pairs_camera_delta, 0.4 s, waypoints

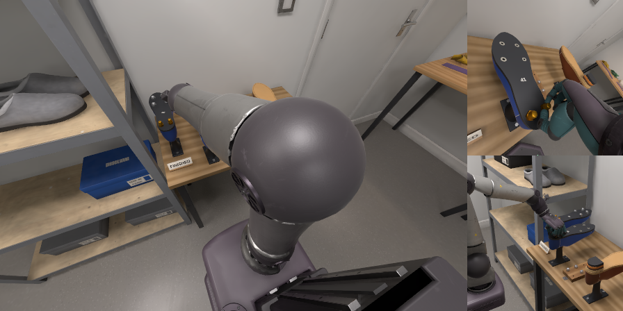R -74 -92 647, 0 61 79, 51 -68 52, 4, tips 18 33 105, 18 61 108, 6 44 63, -10 41 57, -21 40 52. Base. Camera 626, 0 -61 -79

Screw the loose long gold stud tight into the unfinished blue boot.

position x=-1 y=+1 z=+0 rotation rx=+0.1 ry=-2.5 rz=-3.6 grip=+7 thumb thumb_x=+0 thumb_y=-6 thumb_z=+1 index index_x=+0 index_y=+5 index_z=-1 middle middle_x=+0 middle_y=+0 middle_z=+2 ring ring_x=+0 ring_y=+0 ring_z=+1 little little_x=+0 little_y=-1 little_z=+1 | base forward=+0 left=+0 turn_left=+0.0
